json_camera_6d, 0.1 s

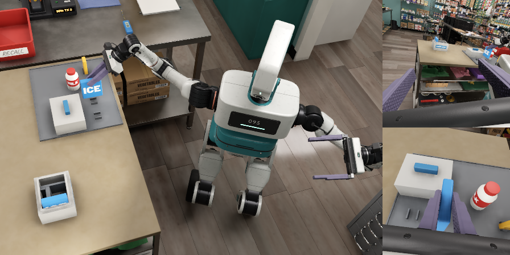R -441 -202 1775, -76 57 33, -34 -77 55, 22. L 446 111 1480, -100 5 1, -4 -96 28, 128. Base. Camera 1471, 10 -61 -79
{"right": {"position": [-0.441, -0.202, 1.775], "rotation": [-0.563, -0.305, -0.768, -0.335, -0.765, 0.549], "gripper": 0.022}, "left": {"position": [0.446, 0.111, 1.480], "rotation": [-0.021, -0.281, -0.959, -0.043, -0.958, 0.282], "gripper": 0.128}, "base": [0.000, 0.000, 0.000]}

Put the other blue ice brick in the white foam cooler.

{"right": {"position": [-0.441, -0.207, 1.724], "rotation": [-0.546, -0.319, -0.774, -0.331, -0.767, 0.549], "gripper": 0.000}, "left": {"position": [0.447, 0.111, 1.480], "rotation": [-0.021, -0.281, -0.959, -0.043, -0.958, 0.282], "gripper": 0.128}, "base": [0.000, 0.000, 0.000]}
